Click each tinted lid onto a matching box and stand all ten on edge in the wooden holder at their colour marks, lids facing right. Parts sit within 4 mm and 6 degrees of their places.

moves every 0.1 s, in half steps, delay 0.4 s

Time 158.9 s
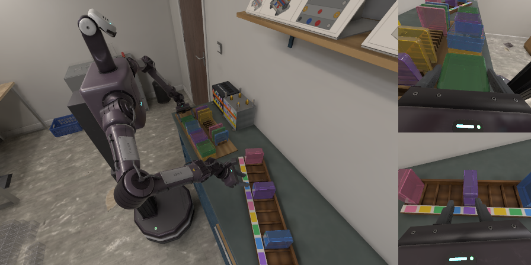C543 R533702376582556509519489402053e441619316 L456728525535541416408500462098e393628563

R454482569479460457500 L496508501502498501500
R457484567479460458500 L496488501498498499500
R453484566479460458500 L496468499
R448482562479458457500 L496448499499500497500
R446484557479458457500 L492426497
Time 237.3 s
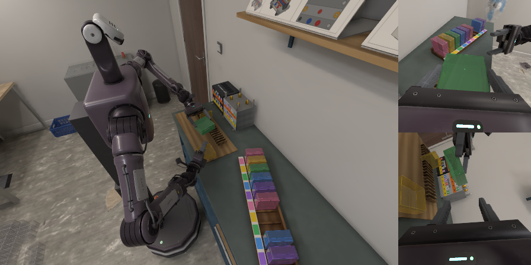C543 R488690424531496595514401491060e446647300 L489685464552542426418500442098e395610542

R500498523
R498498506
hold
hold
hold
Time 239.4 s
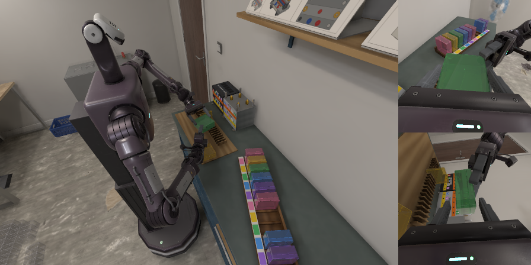C543 R488690454516500599501400500060e454661317 L489685466553542426419500442098e395610542

hold
hold
R499502497500500500500
L499496497498500499512
R497502497500500500506
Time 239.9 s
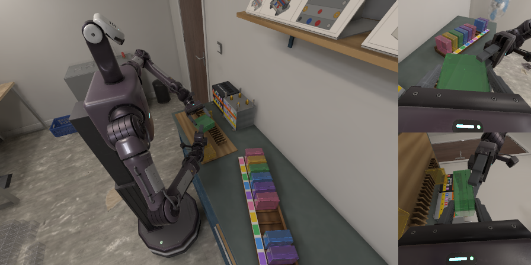C543 R488690454517499599501400499041e454661318 L489685466553543427419500442098e395610542

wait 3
L496500499
R506494489 L496496499
R518488474 L496486499
R533482450503504503500e509472469 L498474499504500501500
R545478427507510511500 L501464504508500503500
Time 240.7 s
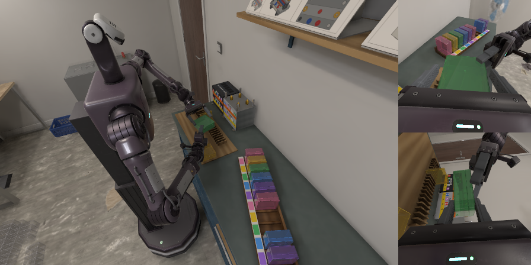C543 R487690454517500599501400499041e454661318 L489684465553542426419500442110e395610542

R551478410512520521500 L500470517513502507500
R555480401515528529500 L502486537519504511500
R553482398518534532500 L505502553526504516500
R550486401520536535500 L505516557532504518500
R548490402519538536500 L505524553534504518500e532486505
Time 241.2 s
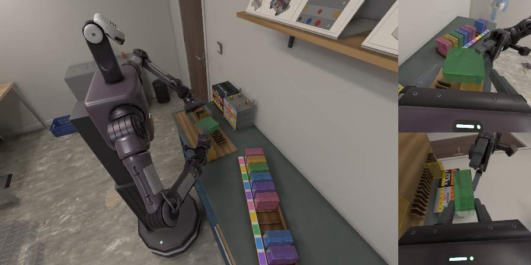C543 R496686442522498597507400496041e453653308 L489679467552545428419501442110e391607542

R545492404520540539500 L503524550535504521500
R543494403520540539500 L502524547535504521500
R541496404520540539500 L501524545536504519500
R539496408520542539500 L501522545536506519500
R537498407522542540500 L500520547536506519500
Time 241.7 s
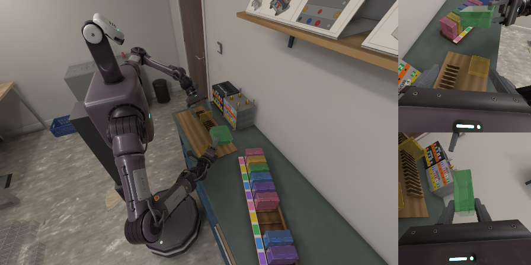C543 R510682415554495584534410474041e442644297 L491682481541571442416503445110e396604543

R537498409521542542500 L498520546536504519500
R537498409519542541500e513452481 L498518546535504521500e569478484
R535500408520542539500 L500518547535504521500e577476481
R534500406520540539500 L502518547536504519500
R532502405519540541500 L500518547536504519500
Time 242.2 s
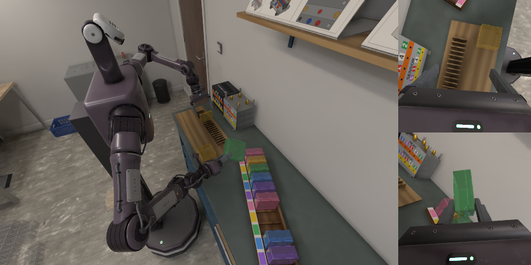C543 R521682389581507558548434442041e438634291 L491688495523592468413505451110e410601542

R530500411518538538500 L498518546536504519500
R529500413519538536500e586358516 L498520546534504518500
R530498411519538536500e564352529 L500524549532504518500
R532498403517538536500e520370526 L501528549532504518500
R533498395515536535500e489398519 L498532546530504517500
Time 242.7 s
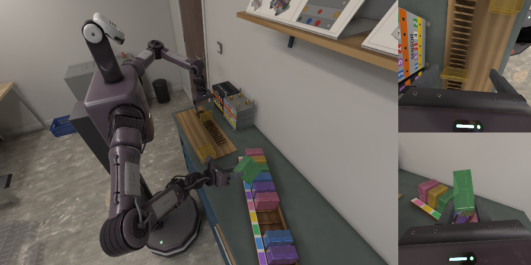C543 R531682364590533529540466415041e450610287 L492693508504600500410504456110e429596536

R532504393516536533500e485432514 L495536537527504514500
R534516400515532531500e492476506 L496536524520502509500
R534528423513524524500e498516493 L497536514513502507500
R527536459508514513500e505544487 L500530506
R516532485504508508500e502554484 L499520502
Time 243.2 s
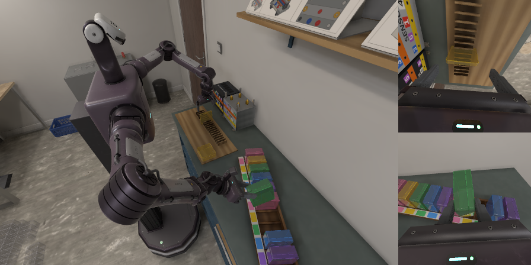C543 R541682338580559507516491402041e457578294 L493702521487595530408500460110e446599526

R503516497e500536489
Re501514496
hold
R497496503
hold
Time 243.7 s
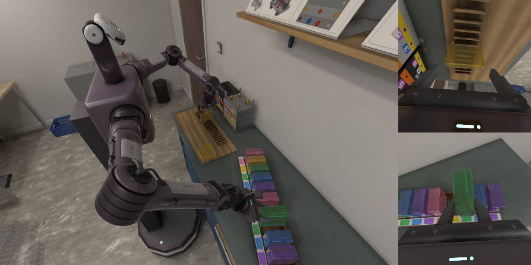C543 R549690324570571500500501400041e456585292 L493709523484591538408499461110e450603523

hold
R497496503
L497500501
hold
R495496502
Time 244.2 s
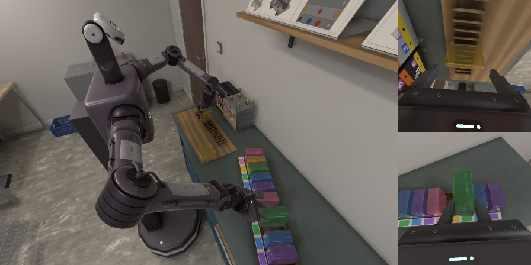C543 R549690324570571500500500400041e457585291 L493709523484591537408500461110e450603523

hold
hold
L497514501
L497532501
L496552501
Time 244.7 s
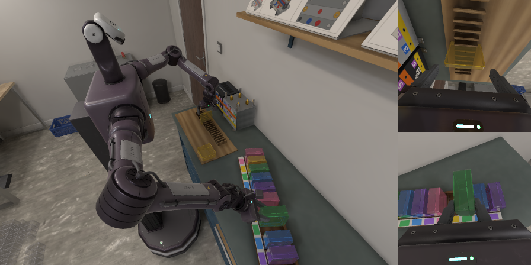C543 R548690324570571500500500400041e457584292 L493710523484591537408500461110e450603523

L497560501
L497554503
L497538501501500498479
L496520501
hold
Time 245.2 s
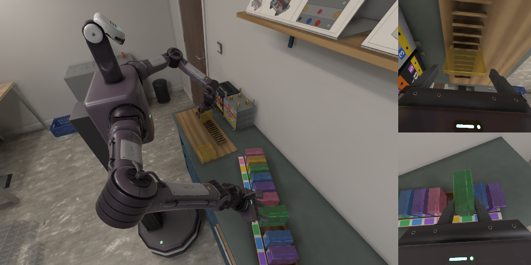C543 R548690324570571500500500400041e457584292 L493718523484591537408499461110e452609520

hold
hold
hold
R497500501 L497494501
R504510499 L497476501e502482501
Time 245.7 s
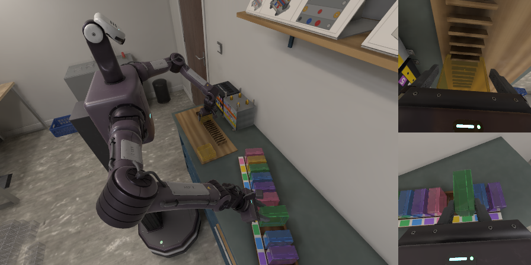C543 R548690324570571500500500400041e457584292 L493725523484591538408500461102e453612519

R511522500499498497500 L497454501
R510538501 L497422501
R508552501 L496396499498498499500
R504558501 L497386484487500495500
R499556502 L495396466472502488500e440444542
